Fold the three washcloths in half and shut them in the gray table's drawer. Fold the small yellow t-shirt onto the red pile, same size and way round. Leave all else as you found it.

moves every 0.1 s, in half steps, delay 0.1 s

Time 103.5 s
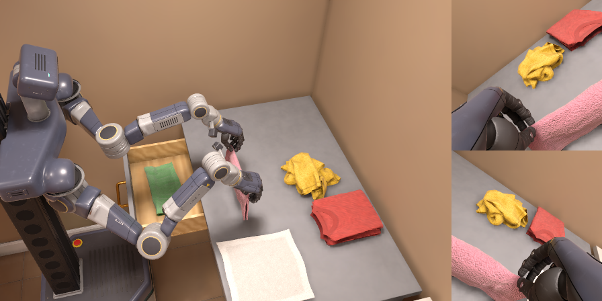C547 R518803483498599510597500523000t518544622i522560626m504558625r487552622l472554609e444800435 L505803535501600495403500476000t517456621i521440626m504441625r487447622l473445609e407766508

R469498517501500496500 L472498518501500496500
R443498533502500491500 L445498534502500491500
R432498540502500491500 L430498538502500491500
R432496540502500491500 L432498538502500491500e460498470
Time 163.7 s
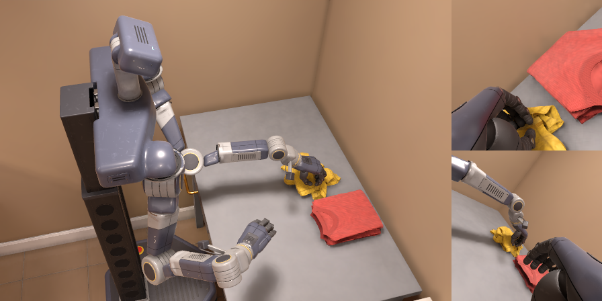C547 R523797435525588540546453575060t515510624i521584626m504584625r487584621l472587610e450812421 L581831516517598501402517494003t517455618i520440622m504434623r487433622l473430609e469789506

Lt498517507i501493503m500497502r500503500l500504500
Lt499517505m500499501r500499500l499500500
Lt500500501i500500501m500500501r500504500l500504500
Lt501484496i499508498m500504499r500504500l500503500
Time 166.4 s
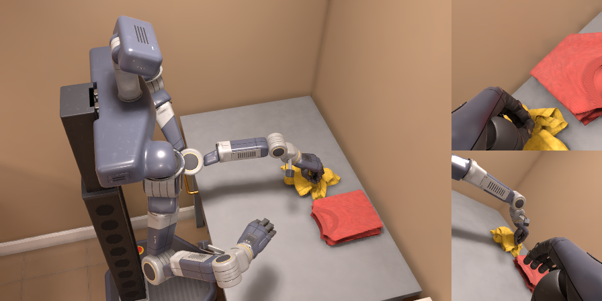C547 R523797435525588540546453575060t515510624i521584626m504584625r487584621l472587610e450812421 L580826517517598501402517494000t515449619i520443625m503443624r487447622l473445609e469788505

L488456518500500494500e493494490
L486454523500500492500e490500493
L482452526500500492500
L482450526502500491500
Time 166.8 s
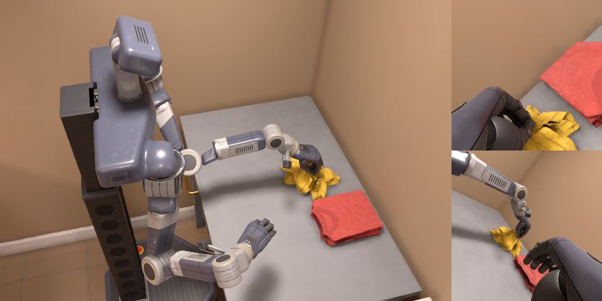C547 R523797435525588540546453575060t515510624i521584626m504584625r487584621l472587610e450812421 L578817521522598501403522494000t515449619i520443625m503443624r487447622l473445609e467788503

L484450525502500491500t503484492
L482450526500500492500
L482450526499500490500
L483452528501500489500i500516493
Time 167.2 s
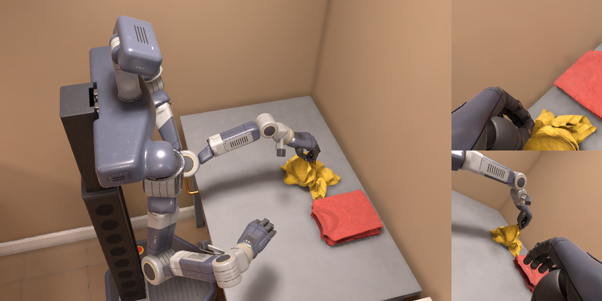C547 R523797435525588540546453575060t515510624i521584626m504584625r487584621l472587610e450812421 L575806526528596502404529494000t515449620i520443625m503443625r487447622l473445609e465789503

L483452528502500491500e501494496
L482450526500500492500r500501500e502490493
L482450526500500492500
R496498501 L486462518500500494500
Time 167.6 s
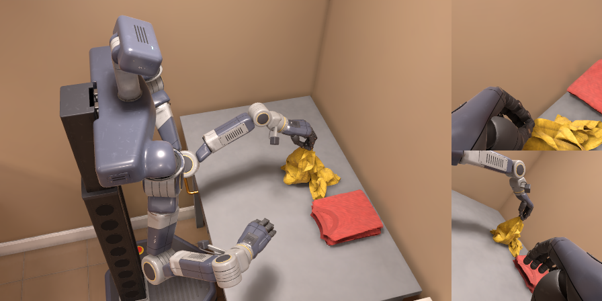C547 R523797435525588540546453575060t515510624i521584626m504584625r487584621l472587610e450812421 L571794533536593502407536494000t515449620i520443625m503443625r487448622l473445609e465788502

L493480510
hold
hold
hold
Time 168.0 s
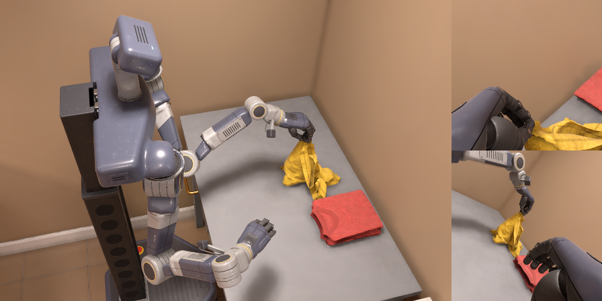C547 R523797435525588540546453575060t515510624i521584626m504584625r487584621l472587610e450812421 L571791534537593502407537494000t515449620i520443625m503443625r487448622l473445609e466788502

hold
hold
hold
hold
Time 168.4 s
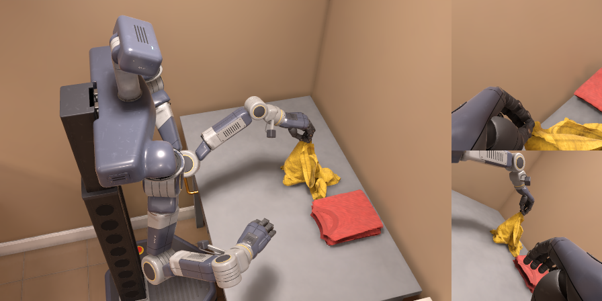C547 R523797435525588540546453575060t515510624i521584626m504584625r487584621l472587610e450812421 L571791534537593502407537494000t515449620i520443625m503443625r487448622l473445609e466788502

hold
hold
hold
hold
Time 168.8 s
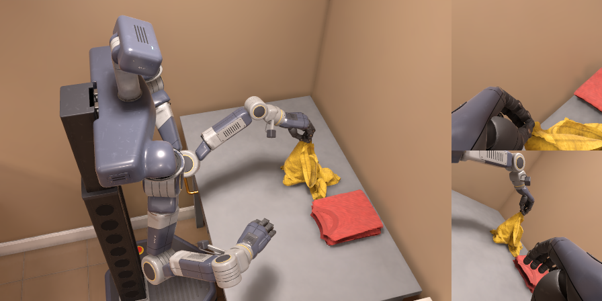C547 R523797435525588540546453575060t515510624i521584626m504584625r487584621l472587610e450812421 L571791534537593502407537494000t515449620i520443625m503443625r487448622l473445609e466788502

hold
hold
hold
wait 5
L491468507500500492500
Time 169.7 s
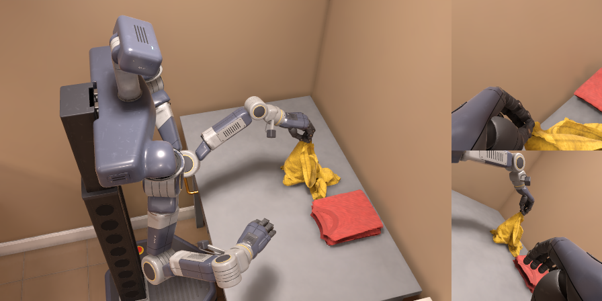C547 R523797435525588540546453575060t515510624i521584626m504584625r487584621l472587610e450812421 L571791534537593502407537494000t515449620i520443625m503443625r487448622l473445609e466788502

L486436510500500485500
L482424509502500485500e506484490
L482424509502500485500e507482488
L482424511500500485500e508484492
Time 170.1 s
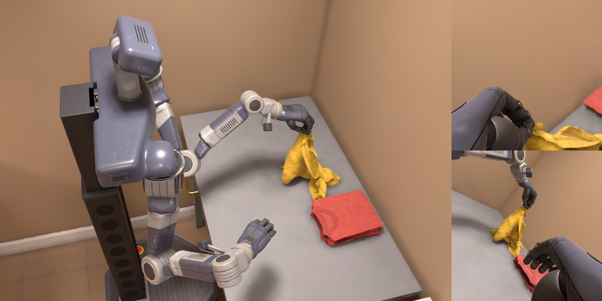C547 R523797435525588540546453575060t515510624i521584626m504584625r487584621l472587610e450812421 L568779535546589503411546495000t515449620i520443625m503443625r487448622l473445609e466785501

L482426511500500485500e510482493
L483426513500500485500e512480492
L482426511500500485500e513478494
L482426511502500485500e513478494
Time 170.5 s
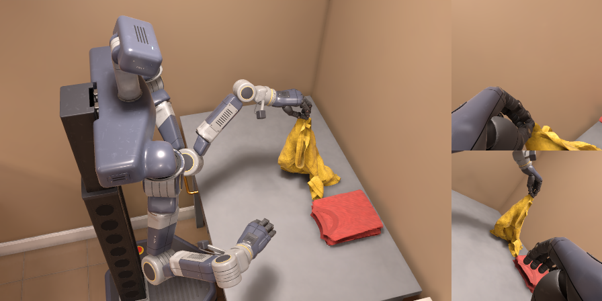C547 R523797435525588540546453575060t515510624i521584626m504584625r487584621l472587610e450812421 L566762538555583503417555495000t515449620i520443625m503443625r487448622l473445609e469781499

L482426511502500485500e515476494
L483426513500500485500e517474495
L482426511500500484500e515472494
L482426511501500483500
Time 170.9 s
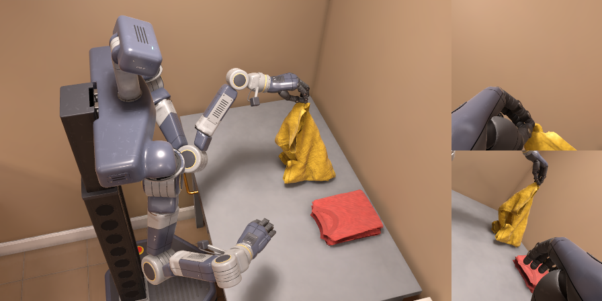C547 R523797435525588540546453575060t515510624i521584626m504584625r487584621l472587610e450812421 L563746540564577504424564495000t515449620i520443625m503443625r487448622l473445609e472775498

L482426511502500485500
L482426511500500485500
L482428511500500485500
L482428511500500485500e518464499
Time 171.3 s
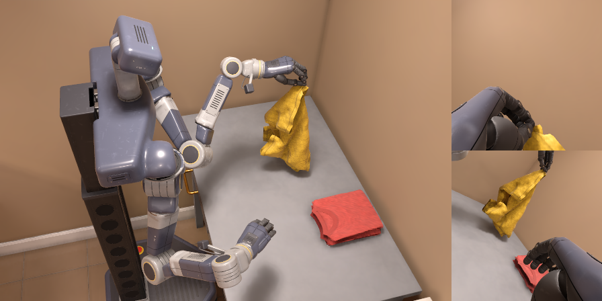C547 R523797435525588540546453575060t515510624i521584626m504584625r487584621l472587610e450812421 L560729542573569505432573496000t515449620i520443625m503443625r487448622l473445609e477769498

L482426511500500485500e515462496
L482426511501500483500e517462501
L483428513501500483500e518466505
L482428511500500485500e518462505
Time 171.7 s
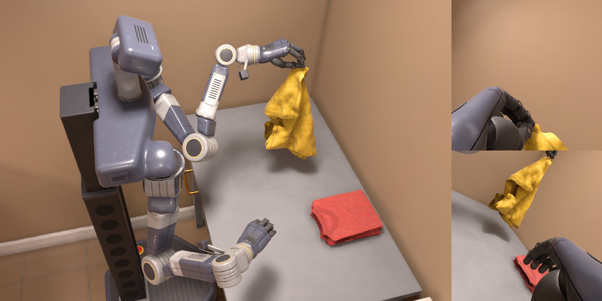C547 R523797435525588540546453575060t515510624i521584626m504584625r487584621l472587610e450812421 L557713544580560505440580496000t515449620i520443625m503443625r487448622l473445609e480760498

L484430511500500485500e516464506
L490458507e509478504
L495486504e502494499
hold
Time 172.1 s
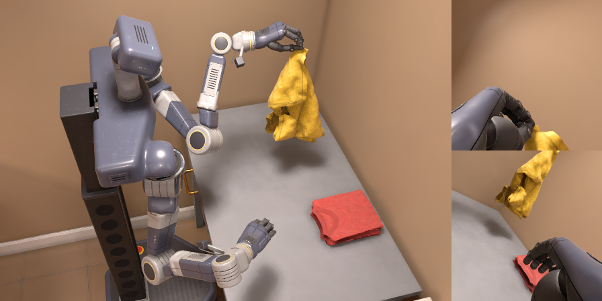C547 R523797435525588540546453575060t515510624i521584626m504584625r487584621l472587610e450812421 L555702545584553505447585496000t515449620i520443625m503443625r487448622l473445609e483755499

hold
hold
hold
L494500502
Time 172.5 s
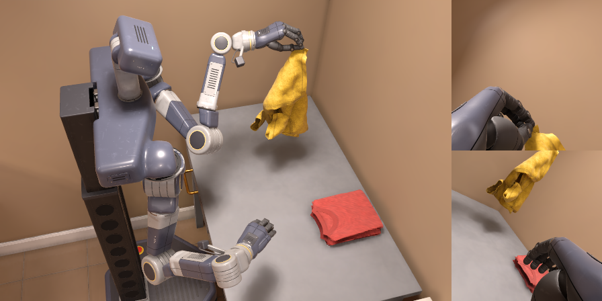C547 R523797435525588540546453575060t515510624i521584626m504584625r487584621l472587610e450812421 L555702545584553505447585496000t515449620i520443625m503443625r487448622l473445609e482755498

hold
hold
hold
hold
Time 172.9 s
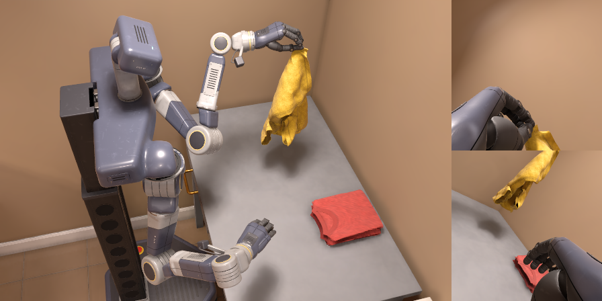C547 R523797435525588540546453575060t515510624i521584626m504584625r487584621l472587610e450812421 L555702545584553505447585496000t515448620i520443625m503443625r487448622l473445609e482755498

hold
hold
hold
hold
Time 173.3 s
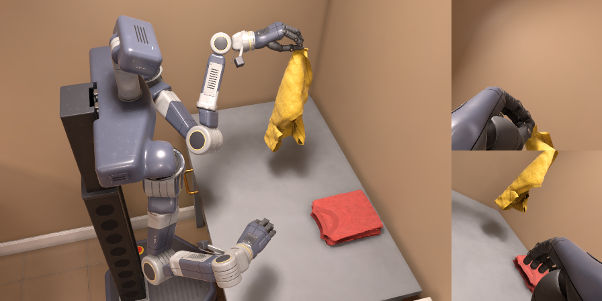C547 R523797435525588540546453575060t515510624i521584626m504584625r487584621l472587610e450812421 L555702545584553505447585496000t515448620i520443625m503443625r487448622l473445609e482755498

hold
hold
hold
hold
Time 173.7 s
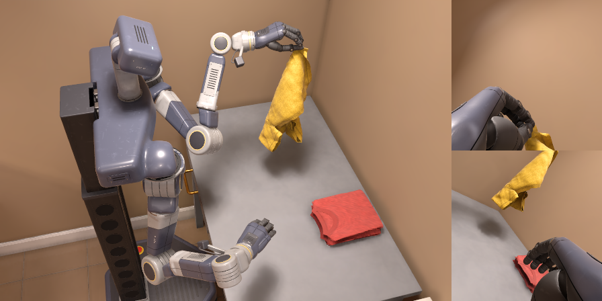C547 R523797435525588540546453575060t515510624i521584626m504584625r487584621l472587610e450812421 L555702545584553505447585496000t515448620i520443625m503443625r487448622l473445609e482755498

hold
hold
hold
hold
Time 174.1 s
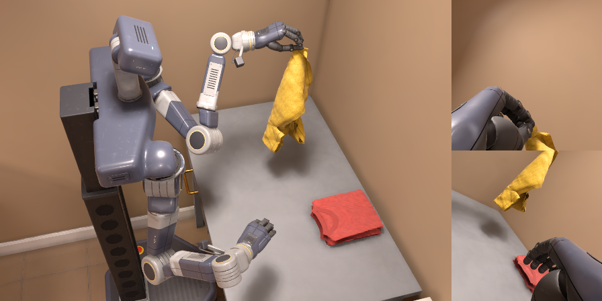C547 R523797435525588540546453575060t515510624i521584626m504584625r487584621l472587610e450812421 L555702545584553505447585496000t515448620i520443625m503443625r487448622l473445609e482755498

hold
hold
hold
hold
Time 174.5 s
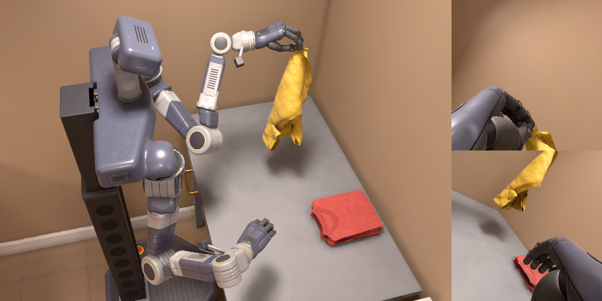C547 R523797435525588540546453575060t515510624i521584626m504584625r487584621l472587610e450812421 L555702545584553505447585496000t515448620i520443625m503443625r487448622l473445609e482755498

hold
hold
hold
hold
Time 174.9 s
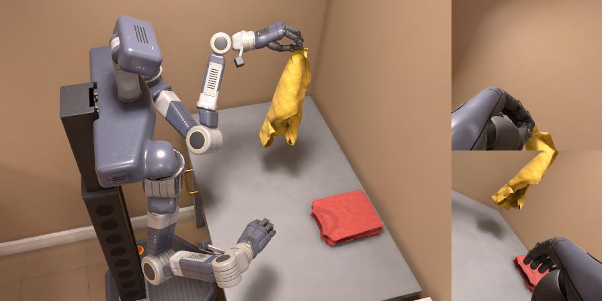C547 R523797435525588540546453575060t515510624i521584626m504584625r487584621l472587610e450812421 L555702545584553505447585496000t515448620i520443625m503443625r487448622l473445609e482755498

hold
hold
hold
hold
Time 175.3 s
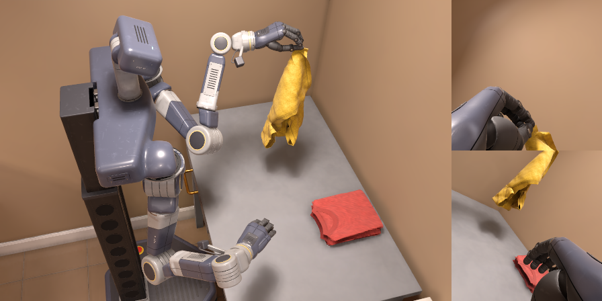C547 R523797435525588540546453575060t515510624i521584626m504584625r487584621l472587610e450812421 L555702545584553505447585496000t515448620i520443625m503443625r487448622l473445609e482755498

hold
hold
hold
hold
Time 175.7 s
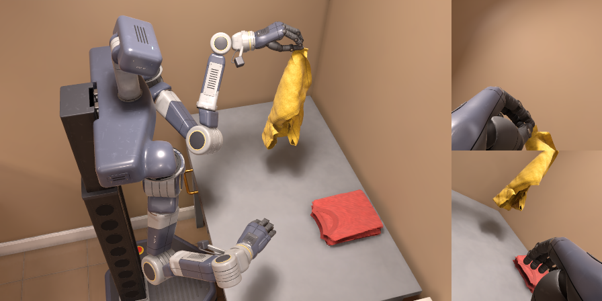C547 R523797435525588540546453575060t515510624i521584626m504584625r487584621l472587610e450812421 L555702545584553505447585496000t515448620i520443625m503443625r487448622l473445609e482755498

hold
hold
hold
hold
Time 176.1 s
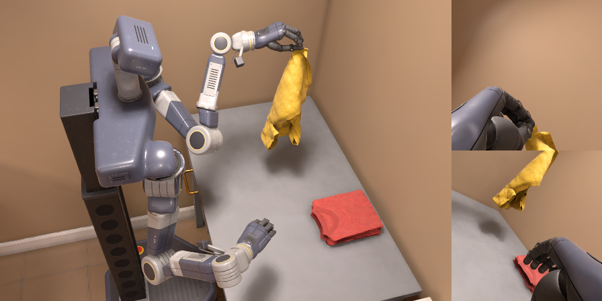C547 R523797435525588540546453575060t515510624i521584626m504584625r487584621l472587610e450812421 L555702545584553505447585496000t515448620i520443625m503443625r487448622l473445609e482755498

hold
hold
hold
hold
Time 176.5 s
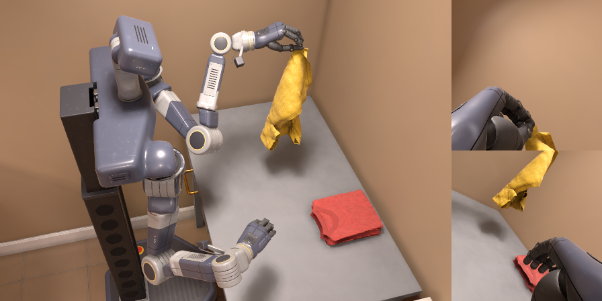C547 R523797435525588540546453575060t515510624i521584626m504584625r487584621l472587610e450812421 L555702545584553505447585496000t515448620i520443625m503443625r487448622l473445609e482755498

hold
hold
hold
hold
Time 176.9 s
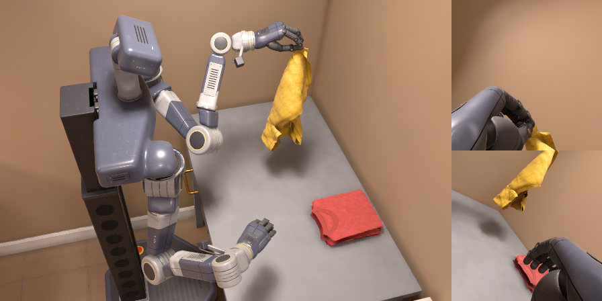C547 R523797435525588540546453575060t515510624i521584626m504584625r487584621l472587610e450812421 L555702545584553505447585496000t515448620i520443625m503443625r487448622l473445609e482755498

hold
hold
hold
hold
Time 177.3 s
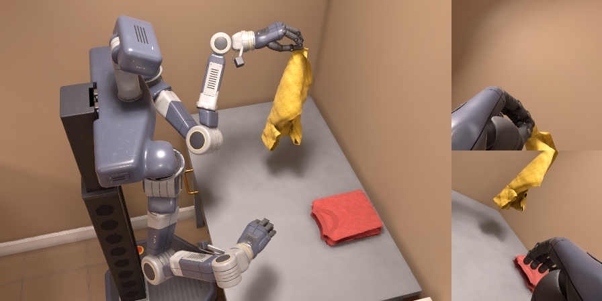C547 R523797435525588540546453575060t515510624i521584626m504584625r487584621l472587610e450812421 L555702545584553505447585496000t515448620i520443625m503443625r487448622l473445609e482755498

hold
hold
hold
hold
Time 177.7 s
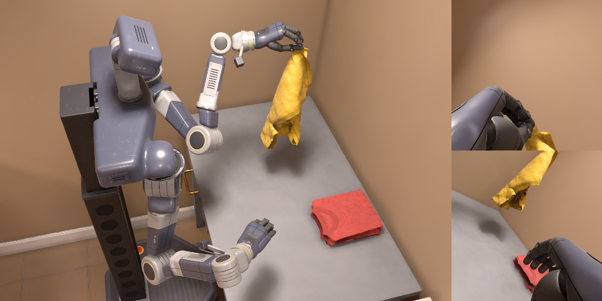C547 R523797435525588540546453575060t515510624i521584626m504584625r487584621l472587610e450812421 L555702545584553505447585496000t515448620i520443625m503443625r487448622l473445609e482755498

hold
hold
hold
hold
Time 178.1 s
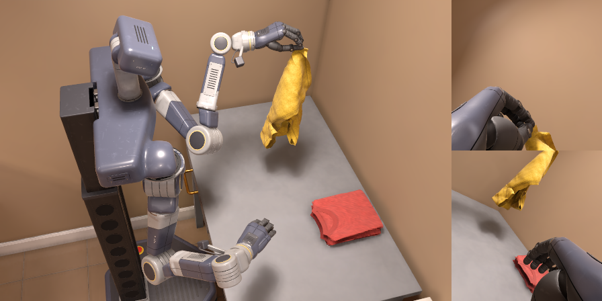C547 R523797435525588540546453575060t515510624i521584626m504584625r487584621l472587610e450812421 L555702545584553505447585496000t515448620i520443625m503443625r487448622l473445609e482755498

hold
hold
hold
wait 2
L494508502500512500500
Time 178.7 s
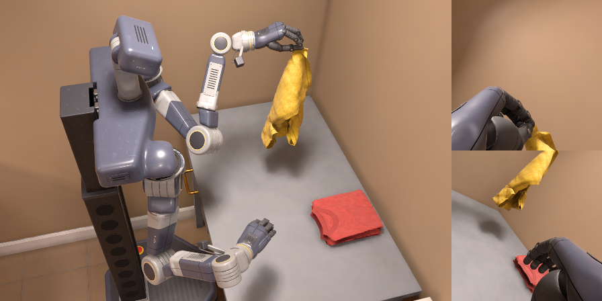C547 R523797435525588540546453575060t515510624i521584626m504584625r487584621l472587610e450812421 L555702545584553505447585496000t515448620i520443625m503443625r487448622l473445609e482755498

L492516502501524502500
L493516504501528504500
L492516502501528504500
L492518500501528504500
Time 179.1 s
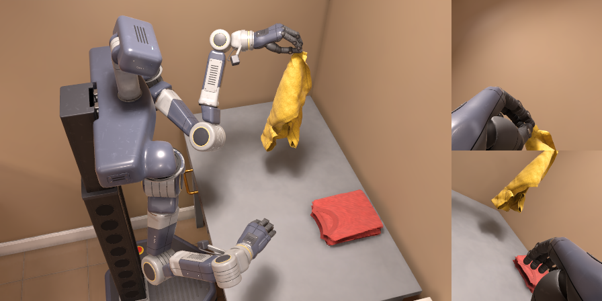C547 R523797435525588540546453575060t515510624i521584626m504584625r487584621l472587610e450812421 L554705545583555492445583506000t515448620i520443625m503443625r487448622l473445609e487752502

L490518501501528504500e519480517
L492516500501528504500e520476521
L492516500501528504500e520480521
Re500498500 L494518502501526504500e519480524
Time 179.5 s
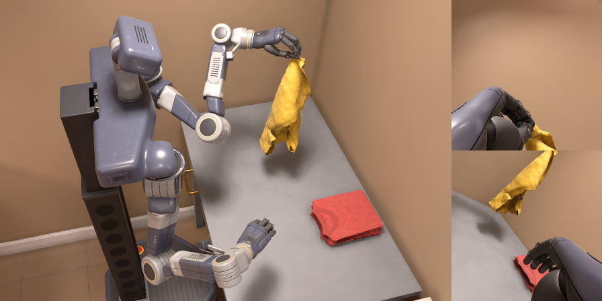C547 R523797435525588540546453575060t515510624i521584626m504584625r487584621l472587610e450813420 L553709544578557475446582518000t515448620i520443625m503443625r487448622l473445609e491748507

L494518502501526504500
L492518500501528504500
L492518500501528504500
L494516500501528504500
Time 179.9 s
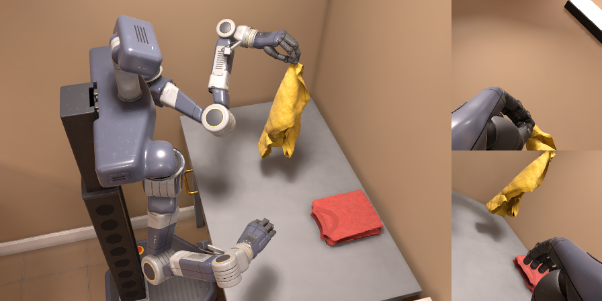C547 R523797435525588540546453575060t515510624i521584626m504584625r487584621l472587610e450812421 L551714543570560460448580530000t515448620i520443625m503443625r487448622l473445609e495745513

L494516502501526504500
L494510502501516502500
hold
hold
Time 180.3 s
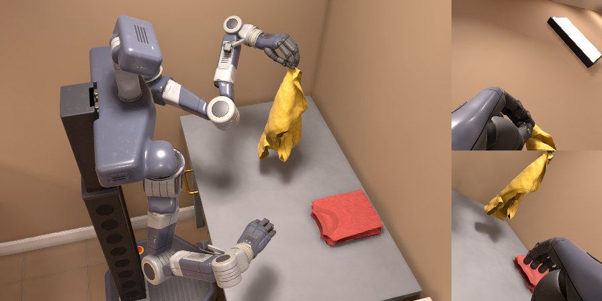C547 R523797435525588540546453575060t515510624i521584626m504584625r487584621l472587610e450812421 L551717542562562451452579538000t515448620i520443625m503443625r487448622l473445609e497743516

hold
hold
hold
hold
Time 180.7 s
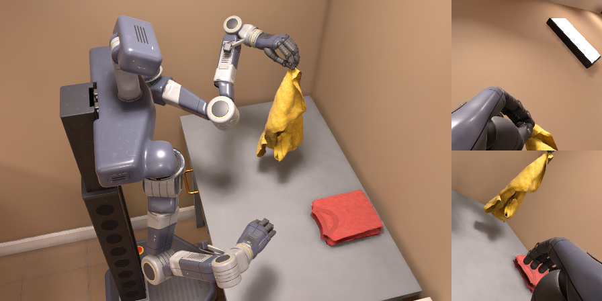C547 R523797435525588540546453575060t515510624i521584626m504584625r487584621l472587610e450812421 L551717542562562451452579538000t515448620i520443625m503443625r487448622l473445609e497743516

hold
hold
hold
hold
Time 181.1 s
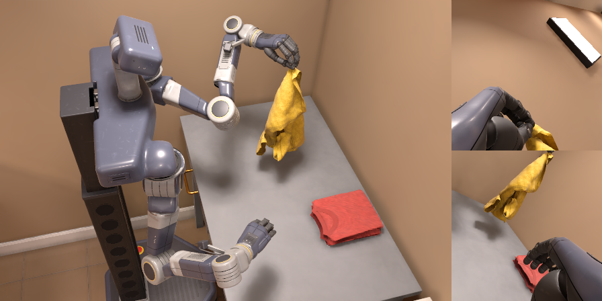C547 R523797435525588540546453575060t515510624i521584626m504584625r487584621l472587610e450812421 L551717542562562451452579538000t515448620i520443625m503443625r487448622l473445609e497743516

hold
hold
hold
hold
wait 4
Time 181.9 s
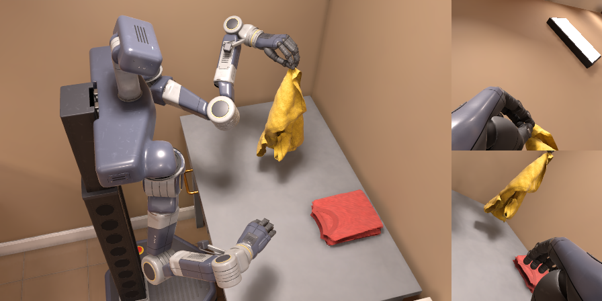C547 R523797435525588540546453575060t515510624i521584626m504584625r487584621l472587610e450812421 L551717542562562451452579538000t515448620i520443625m503443625r487448622l473445609e497743516

hold
hold
hold
hold
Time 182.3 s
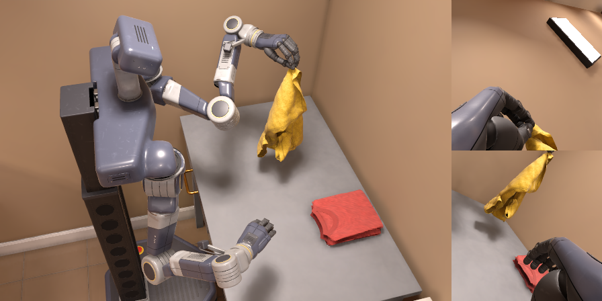C547 R523797435525588540546453575060t515510624i521584626m504584625r487584621l472587610e450812421 L551717542562562451452579538000t515448620i520443625m503443625r487448622l473445609e497743516

hold
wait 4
B497499500
B488494500
B475487500
